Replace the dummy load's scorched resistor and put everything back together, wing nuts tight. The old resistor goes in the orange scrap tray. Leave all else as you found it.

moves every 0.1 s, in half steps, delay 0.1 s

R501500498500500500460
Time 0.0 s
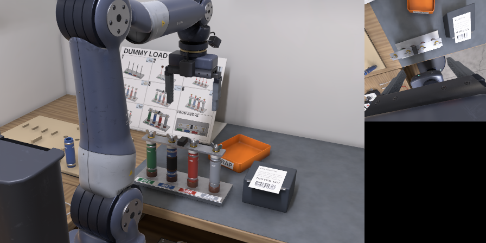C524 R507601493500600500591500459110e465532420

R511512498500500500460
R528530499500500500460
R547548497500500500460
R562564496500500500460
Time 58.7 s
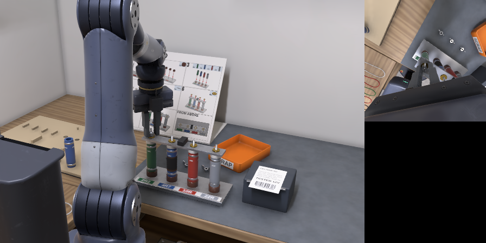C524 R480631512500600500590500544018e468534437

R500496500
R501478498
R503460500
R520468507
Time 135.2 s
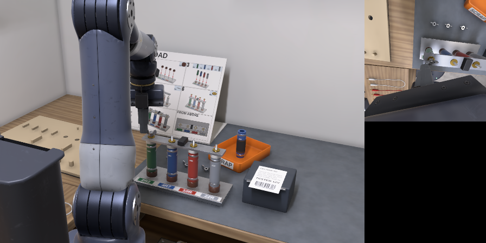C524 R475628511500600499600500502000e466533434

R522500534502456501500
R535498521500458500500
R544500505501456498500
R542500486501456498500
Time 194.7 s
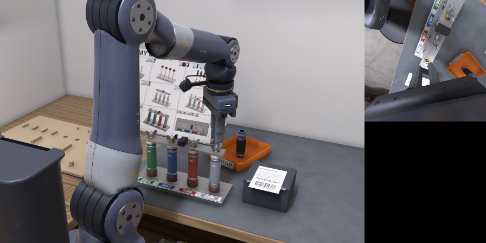C524 R524624493500600500472500596018e474533431

R500500500
hold
R500502500
R500514500
R500528500
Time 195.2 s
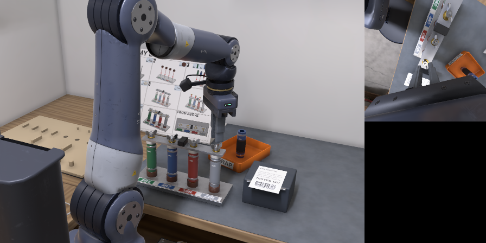C524 R524624493499600500472500596018e475533432

R500532500500502500500
R498526499
R498514499
hold
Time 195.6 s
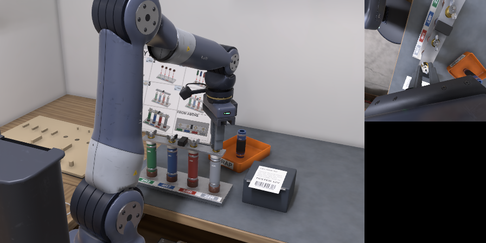C524 R524630493499600500473500596018e476534434

hold
R501498498500500500482
hold
hold
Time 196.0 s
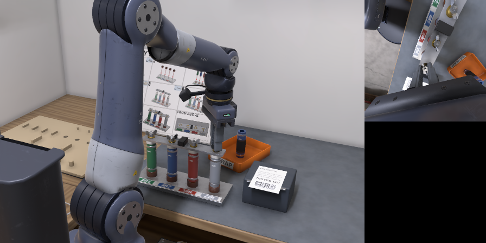C524 R524631493499600500473500596014e476534434

hold
R500500500501508498500
R500500500501544498500
R500500500500584500500
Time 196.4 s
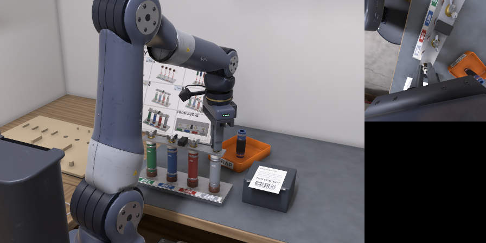C524 R524631493500600500479500598013e476534434

R500500500500606500500
R500500500500610500500
R500500500500608500500
R500500500500608500500
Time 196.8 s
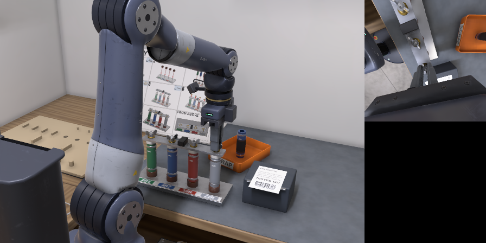C524 R524631493500600500553500585013e476534434

R500500500502610501500
R500500500502610501500
R500500500500608500500
R500500500500608500500
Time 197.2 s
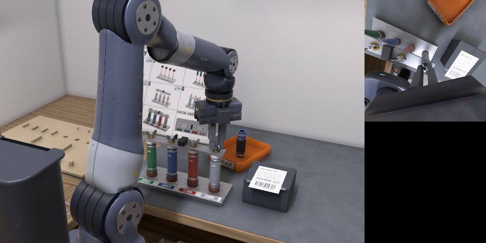C524 R524631493500600500598500519013e476534434

R500500500500608500500
R500500500500610500500
R500500500502608501500
R500498500502608501500
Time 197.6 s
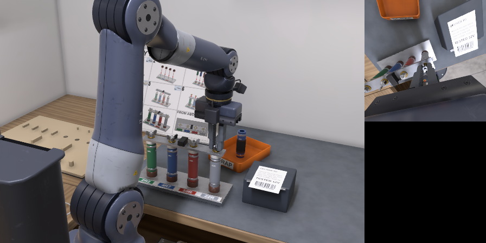C524 R524631493500600500581500441013e476534434

R500500500500608500500
R500500500500608500500
R500500500500608500500
R500500500500602500500
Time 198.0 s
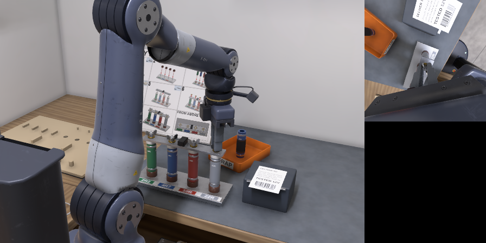C524 R524631493500600499513500401013e476534434

R500500500500564500500
hold
hold
hold
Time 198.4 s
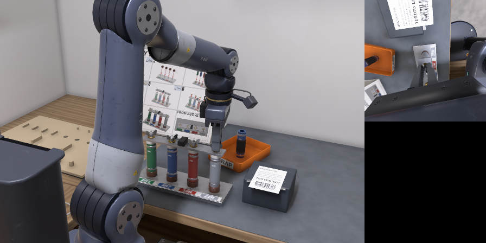C524 R524631493500600499475499403013e476534434

R500500500500540500500
R500500500500578500500
R500500500500592500500
R500500500501586498500
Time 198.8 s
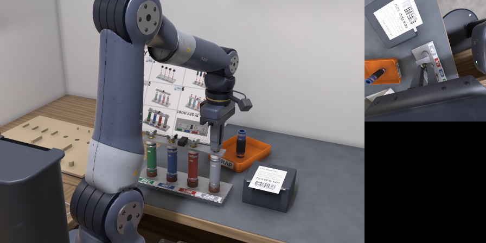C524 R524631493500600499442499419012e476534434

R500500500501556498500
hold
hold
hold
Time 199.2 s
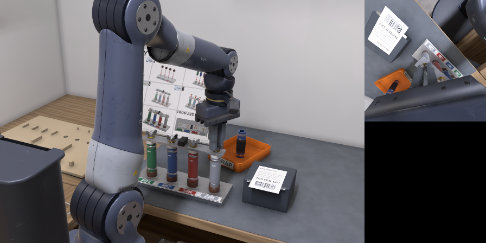C524 R524631493500600500418500442012e476534434

R500500500502540501500
R500500500502578501500
R500500500500594500500
R500500500500588500500
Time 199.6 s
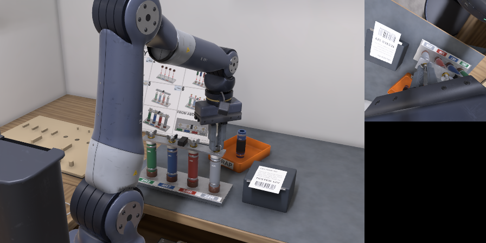C524 R524631493500600500403500475012e476534434

R500500500500556500500
hold
R500498500500506500500
hold
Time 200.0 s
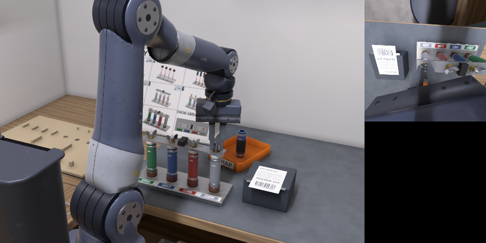C524 R524631493500600500400500508012e476534434

hold
R500498500500502500512
hold
hold
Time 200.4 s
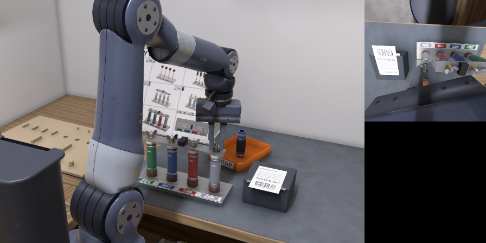C524 R524631493500600500400500509019e476534434

hold
R501498498
R501484498
R500470497
R498468499
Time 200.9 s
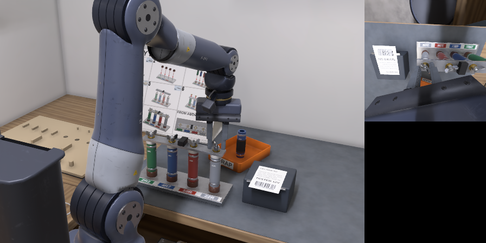C524 R524629493500600500400500509024e476534433

R500474500500492500500
R500484500500456500500
R500494497500418500500
R500500497500398500500
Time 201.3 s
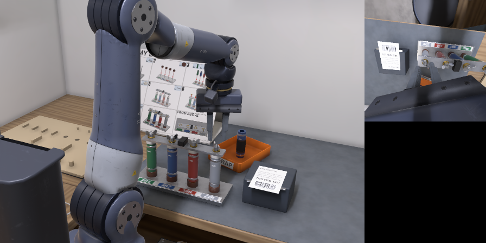C524 R524624493500600500400500495024e474533432

R501500498500394500500
R500500500500394500500
R500500500500396500500
R500500500500398500500
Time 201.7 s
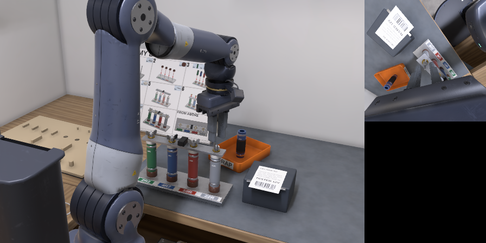C524 R524624493500600500432500427024e474533431

R501500498500396500500
R501498498500394500500
R498498499500396500500
R498500499500396500500
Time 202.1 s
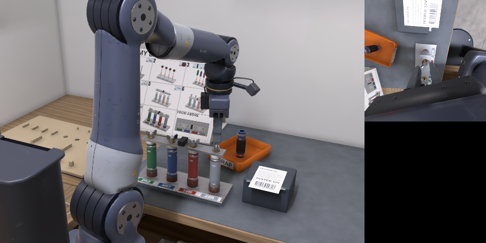C524 R524624493500600500504500400024e474533431

R500500500500396500500
R501500498500398500500
R501500498500396500500
R501500498500396500500
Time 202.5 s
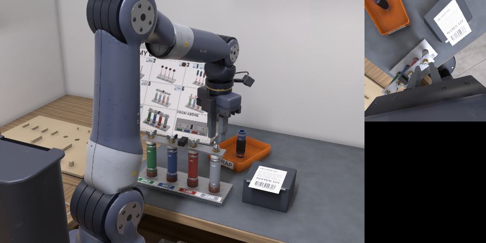C524 R524624493500600500573500432024e474533431

R500498500500402500500
R500498500500438500500
hold
hold
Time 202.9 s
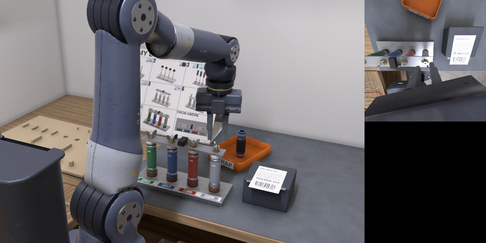C524 R524624493499600500600501490024e474533431

hold
R500508497500484500494
R500516497500468500500
R501526498500452500500
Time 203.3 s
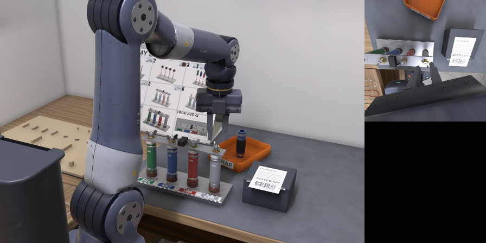C524 R524624493499600500600501496023e475533432

R502530501500444500500
R500524500500454500500
R501512498501474498500
R500504497501488498500
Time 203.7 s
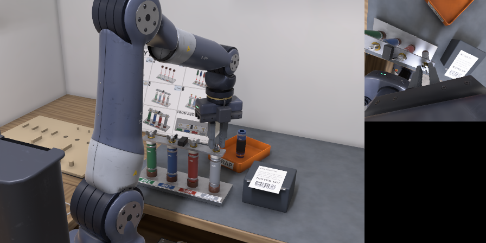C524 R524630493499600500595501531018e476534434

R500500500500496500482
hold
hold
hold
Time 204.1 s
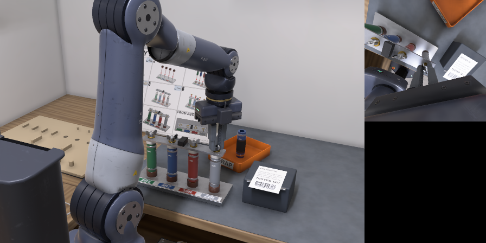C524 R524631493499600500593501536013e476534434

R501500498500508500500
R501500498500544500500
R500500500500584500500
R500500500500602500500
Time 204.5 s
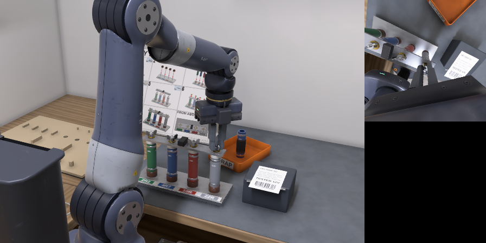C524 R524631493499600500597501523013e476534434

R500500500500606500500
R501500498500606500500
R501500498500608500500
R501500498500610500500
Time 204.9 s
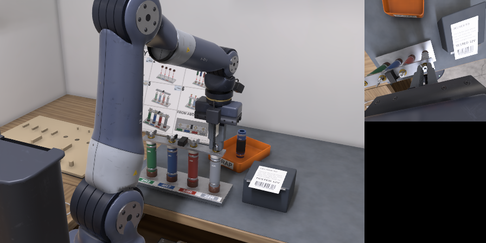C524 R524631493500600500586500450012e476534434

R501500498500608500500
R501500498500610500500
R501500498500602500500
R501500498500566500500
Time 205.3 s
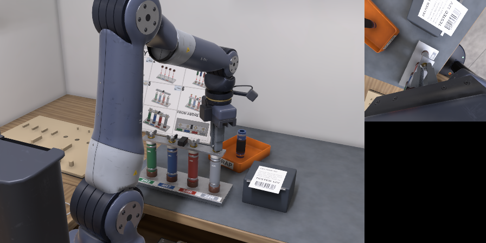C524 R524631493500600500525500403013e476534434

R501500498500528500500
hold
hold
R501500498500506500512
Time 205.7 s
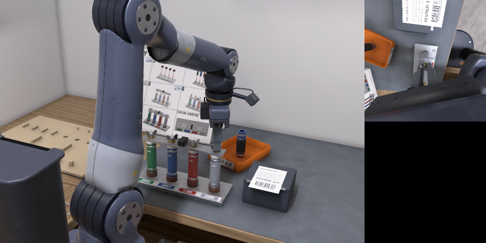C524 R524631493500600500498500400013e476534434

hold
hold
hold
R500496500500500500536
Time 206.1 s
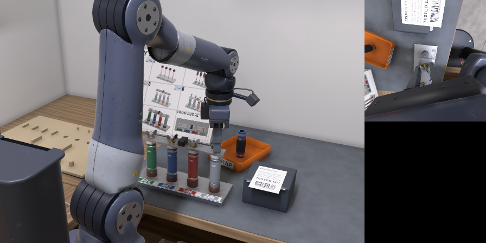C524 R524631493500600500496500400025e476534434

R500480500
R498460496
R490442480
R481434461
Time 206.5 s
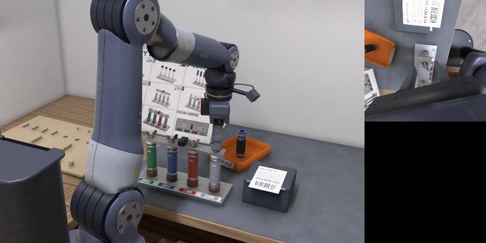C524 R524627493500600500496500400051e475533432

R476440442
R469448430
R467456423
R466464425
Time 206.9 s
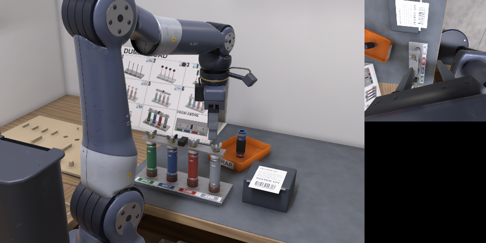C524 R519614482500600500496500400061e465532420

R474474438
R482482457
R491492478
hold
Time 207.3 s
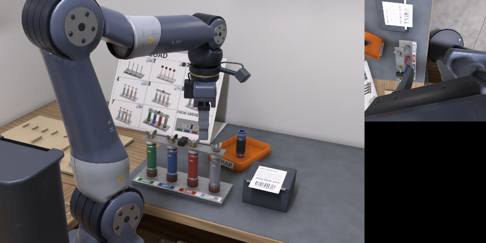C524 R513607469500600500496500400061e454533409

hold
hold
hold
hold
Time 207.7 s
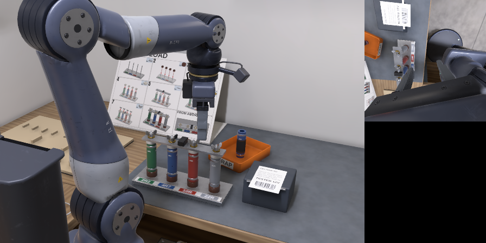C524 R512607468500600500496500400061e454533408

hold
hold
hold
hold
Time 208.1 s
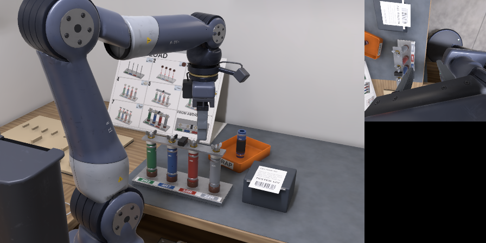C524 R512607468500600500496500400061e454533408

hold
hold
hold
hold
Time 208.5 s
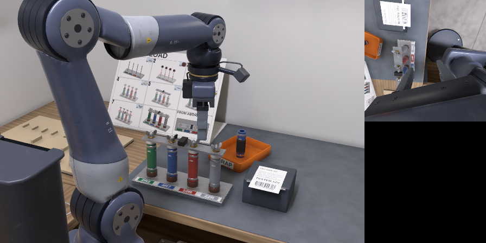C524 R512607468500600500496500400061e454533408

done
